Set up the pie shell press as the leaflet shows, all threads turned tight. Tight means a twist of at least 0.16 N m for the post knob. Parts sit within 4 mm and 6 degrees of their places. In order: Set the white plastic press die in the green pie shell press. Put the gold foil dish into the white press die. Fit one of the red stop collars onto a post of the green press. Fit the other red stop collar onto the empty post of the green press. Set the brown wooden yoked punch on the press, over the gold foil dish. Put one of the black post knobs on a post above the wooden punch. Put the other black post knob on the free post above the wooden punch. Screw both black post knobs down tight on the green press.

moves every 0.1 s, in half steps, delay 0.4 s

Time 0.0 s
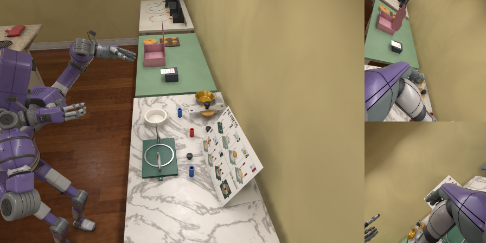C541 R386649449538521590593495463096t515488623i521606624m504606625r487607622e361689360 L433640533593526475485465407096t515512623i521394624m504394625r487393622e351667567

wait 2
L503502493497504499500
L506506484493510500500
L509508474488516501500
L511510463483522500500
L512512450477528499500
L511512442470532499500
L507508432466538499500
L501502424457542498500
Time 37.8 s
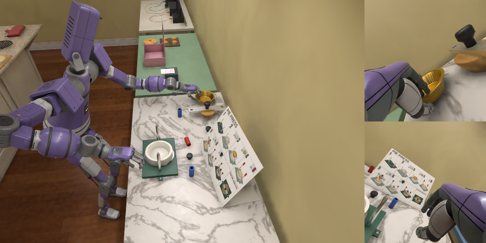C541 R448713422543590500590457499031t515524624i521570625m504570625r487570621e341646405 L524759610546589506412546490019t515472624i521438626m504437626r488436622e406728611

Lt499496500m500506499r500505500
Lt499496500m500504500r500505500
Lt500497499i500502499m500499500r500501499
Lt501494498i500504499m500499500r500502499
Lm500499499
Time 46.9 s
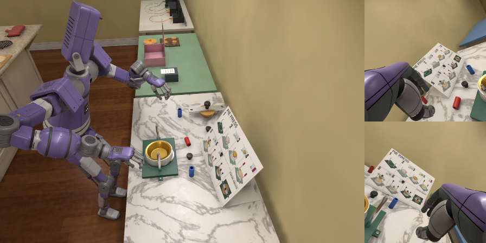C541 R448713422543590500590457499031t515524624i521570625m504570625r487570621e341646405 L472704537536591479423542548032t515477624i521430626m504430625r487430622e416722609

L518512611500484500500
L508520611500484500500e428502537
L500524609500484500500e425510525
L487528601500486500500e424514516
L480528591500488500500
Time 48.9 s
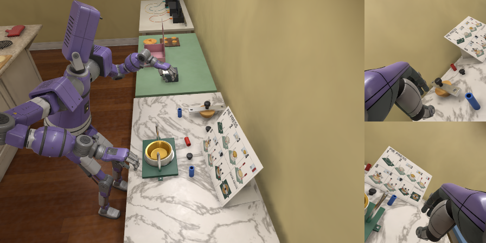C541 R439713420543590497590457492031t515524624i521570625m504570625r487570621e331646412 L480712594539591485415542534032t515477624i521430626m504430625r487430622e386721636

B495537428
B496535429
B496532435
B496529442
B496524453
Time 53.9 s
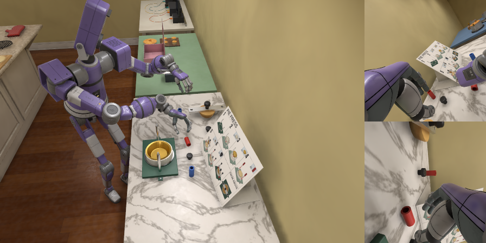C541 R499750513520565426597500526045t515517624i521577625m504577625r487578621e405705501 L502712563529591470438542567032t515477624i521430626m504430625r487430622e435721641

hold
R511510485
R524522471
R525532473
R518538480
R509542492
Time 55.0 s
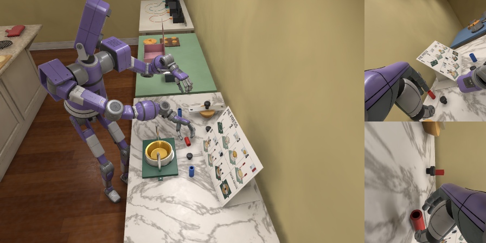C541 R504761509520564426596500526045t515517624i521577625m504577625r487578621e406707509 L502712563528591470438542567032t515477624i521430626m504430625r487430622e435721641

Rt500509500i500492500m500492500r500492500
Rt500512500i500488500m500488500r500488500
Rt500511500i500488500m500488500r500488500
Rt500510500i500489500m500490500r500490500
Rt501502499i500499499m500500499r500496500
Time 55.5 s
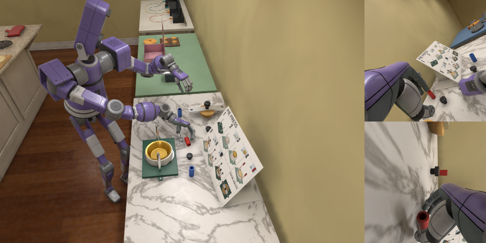C541 R504763509521564426596500527040t515520624i521575625m504574625r487575621e406707510 L502712563529591470439542567032t515477624i521430626m504430625r487430622e435721641

Rt501506498i500498499m500500499
Rt501510496i500497498m500499498
Rt501506498i500498499m500499499
Rt500506499i500495499m500497499r500498500
hold
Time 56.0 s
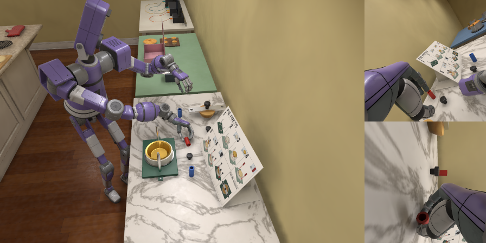C541 R504763509520564426596500527023t515528624i521566625m504566625r487562621e406707510 L502712563528591470438542567032t515477624i521430626m504430625r487430622e435721641

hold
hold
R502484499
R499464496503502501500
R497446485511504502500
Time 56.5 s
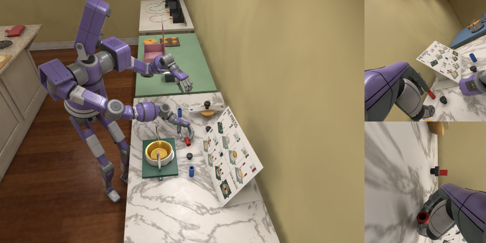C541 R504763509520564426596500527022t515529624i521566625m504565625r487561621e406707510 L502712563528591470438542567032t515477624i521430626m504430625r487430622e435721641

R492438471518508505500
R487426456526512506500t501508498i500495499r500499500e498458426
R480420446533514506500e498438412
R474418440536516507500e491424406
R469426441536518507500t501508498i499494499m500497500e481436416
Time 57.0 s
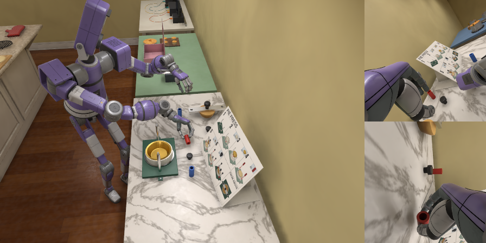C541 R504755508518568429597500525021t515529624i521566625m504565625r487560621e406705505 L502712563528591470439542567032t515477624i521430626m504430625r487430622e435721641

R467428438537518504500t501509498i499493499e472460427
R465432435538516503500t501510497i499492498e466478433
R465434435538516503500t501511498m501496499r500499500e462480438
R466444436537516501500i500492498e463482446
R465444435537516501500
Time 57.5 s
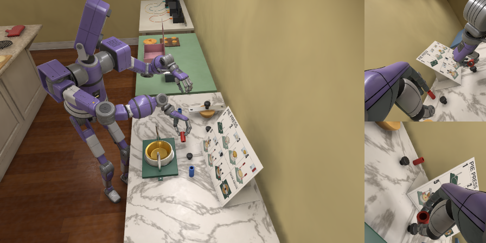C541 R497735493505588453599500510021t515529624i521566626m504564625r487559621e402690480 L502712563528591470438542567032t515477624i521430626m504430625r487430622e435721641

R462448434536516499500t501508498i500494498m500498499
R460454435536516499500
R460458438537516497500m500497499
R460462438538516496500
R461466440535516495500
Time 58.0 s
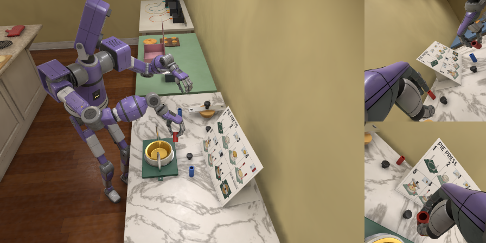C541 R488721479500598481600500498020t515529624i521565626m504564626r487559621e394686468 L502712563529591470439542567032t515477624i521430626m504430625r487430622e435721641

R461470440535516495500
R461476444535516495500
R461482444536516492500
R463486446535516491500
R461492447536516489500
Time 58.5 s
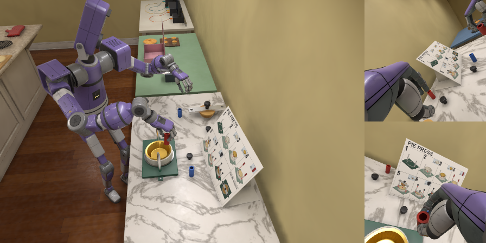C541 R479711464503599513599499484021t515529624i521565625m504564625r487558621e383686458 L502712563528591470439542567032t515477624i521430626m504430625r487430622e435721641

R464498452536516489500e453518481
R470506460534516489500
R475514467529516490500
R481518479525512490500
R489520491517508493500
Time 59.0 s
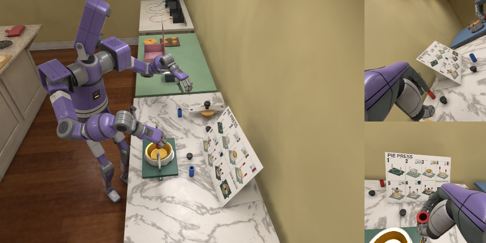C541 R469707451515588545595500469021t515529624i521565625m504564625r487558621e370691451 L502712563528591470439542567032t515477624i521430626m504430625r487430622e435721641

R495514496509504496500
hold
hold
hold
hold
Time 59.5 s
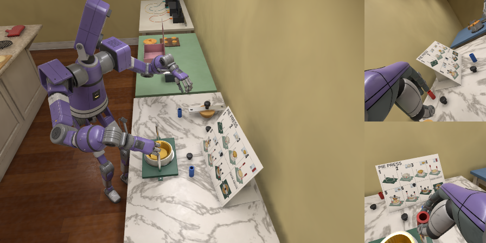C541 R465710446525577559592500460021t515529624i521565625m504564625r487558621e363696450 L502712563528591470439542567032t515477624i521430626m504430625r487430622e435721641

R511506509495500503500
R520512518490500507500
R520516518491500508500
R512520511495500506500
R506526505497500502500t502509498
R503526501
R500526500
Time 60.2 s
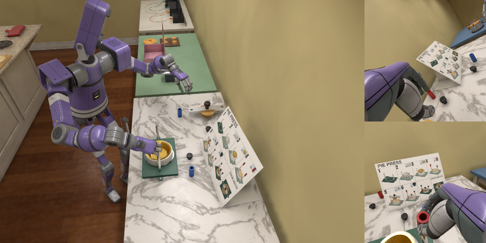C541 R467712448523580556592501460021t515529624i521565625m504564625r487558621e366696451 L502712563528591470438542567032t515477624i521430626m504430625r487430622e435721641

R500528500
R500534500
R499548498t499510498i499494499m500499500
R499562498t498512497i499493499
R502566499t499510497i499493498m500498499
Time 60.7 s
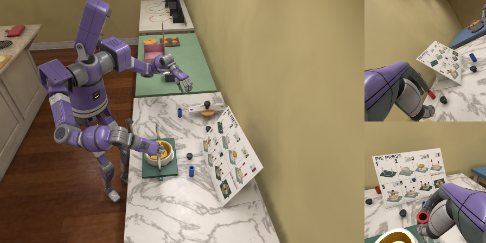C541 R468718449522581554592502460020t516529625i522565625m504563625r487558621e366699452 L502712563529591470439542567032t515477624i521430626m504430625r487430622e435721641

R501576502t500509497
R501588502i500494498
R503586501t502508498i500495499
R501578502t502510498i500494499
R501552502t502511497
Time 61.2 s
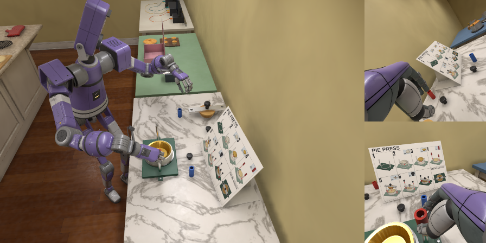C541 R468731449522581554592502460020t515529624i521565625m504563625r487558621e365705455 L502712563529591470439542567032t515477624i521430626m504430625r487430622e435721641

R502536503t503512497i500493498m500497499
R502516503
R502506503
Ri499493498
hold
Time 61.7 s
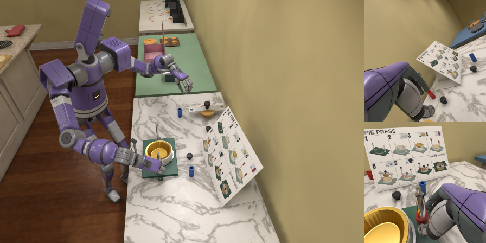C541 R468749449522581554592502460020t514529624i521565626m504563625r487558621e366711459 L502712563529591470439542567032t515477624i521430626m504430625r487430622e435721641

Rt502509498i500495499m500498499
Rt501503500i500498500m500499500
Rt500499500i501500500m500501500r500501500
Rt500499500i500501500m500502500r500502500
Rt500498500i500502500m500503500r500503500
Rt500498500i500503500m500503500r500503500
Rt501495500i500506500m500506500r500507500
Rt501493500i500507500m500508500r500513500
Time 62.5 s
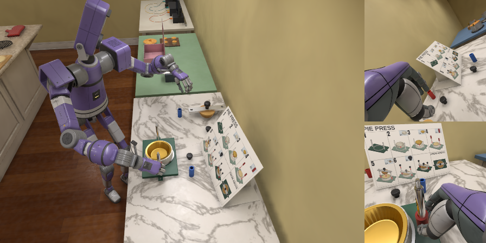C541 R468751449522581554591502460021t514528624i521566626m504563625r487559621e366712459 L502712563529591470438542567032t515477624i521430626m504430625r487430622e435721641

Ri500505500r500511500
Rr500507500
hold
hold
R499498496 L503500498t500503501i500497500m500496500r500496500
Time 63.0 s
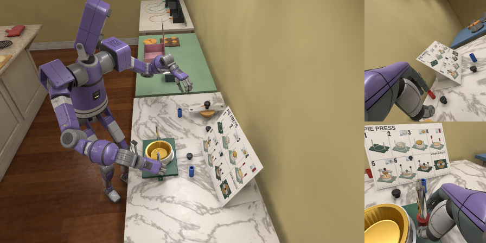C541 R468751449522581554592502460034t515523624i521572626m504571625r487568621e366712460 L502712563528591470438542567032t515477624i521430626m504430625r487430622e435721641

R495480486 L518502490499492503500t500507501i500493500m500493500r500493500
R490462475 L536506482498484508500t500506500
R486448466e492468478 L556514471496476512500m500496500
R483450465 L567522466494470516500
R481456472497502499500 L574528463493466517500
R472468480494502499500 L576532462491466516500
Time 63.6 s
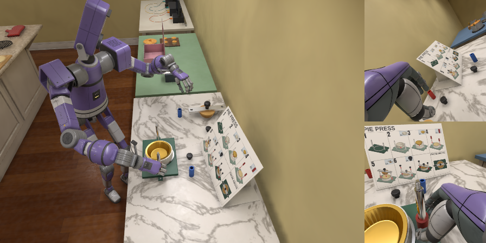C541 R468748448522581554591502460040t515520624i521574626m504574625r487574621e366710458 L504713562528591470436541565041t515481625i521425626m504425625r487425622e438720640

R455466485489504498500 L574532463490466514500
R437460483483506497500 L572534463489464515500
R415456483478508496500 L572534463487464516500
R405454483476508497500 L567532463489464515500
R401454483473508497500 L565532465487464514500
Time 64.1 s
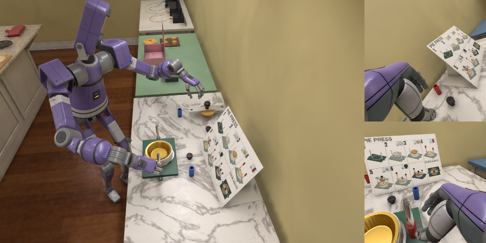C541 R463737440523583551591500459040t515520624i521574626m504574625r487574621e359705453 L522719553523593472416533543046t515484624i521423626m504423625r487423622e449721625

R399454484473508497500 L564534463486464515500
R399458484475508495500 L559534466485466513500
R398458483475508495500 L558532467485466513500
R395460482473508497500 L553534468482466512500
R398462486472508498500 L548532472482466512500
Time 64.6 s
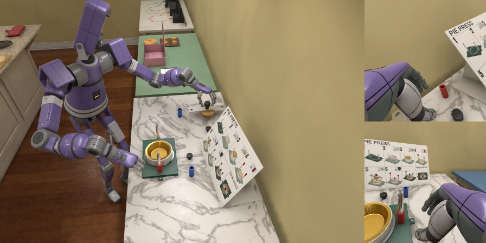C541 R443727435529590533588489453040t515520624i521574626m504574625r487574621e336703448 L538727545519593469404524514046t515484624i521423626m504423625r487423622e455722608

R395466485472510498500 L542534473482466510500
R395468485472510498500 L536530478483468507500
R402476488473510499500e419342548 L521526485486476505500
R408482490473508499500e441368555 L510518490491482504500
R422494493476508500500 L504512495494490502500
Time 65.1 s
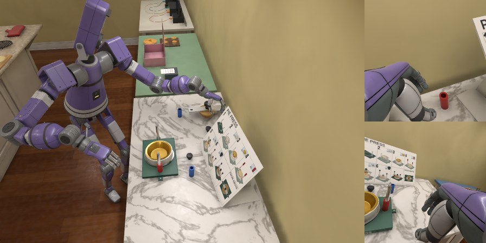C541 R414716429535594505583472451040t515520624i521574626m504574625r487574621e300682452 L553736537518590460403510479046t515484624i521423626m504423625r487423622e459719587

R441506495483506500500 L501506497
R469508497
R491504497497502499500
hold
hold
